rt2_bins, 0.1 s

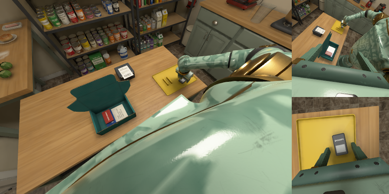R 304 -560 43, 2 -42 -91, -100 -7 1, 67. L 344 199 522, -2 -81 -59, -99 -8 13, 110. Base. Camera 85 -39 623, 39 -29 -88, -59 -80 0

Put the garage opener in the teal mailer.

0 128 125 123 128 128 128 99 128 128 128 128 128 128 0 128 128 128
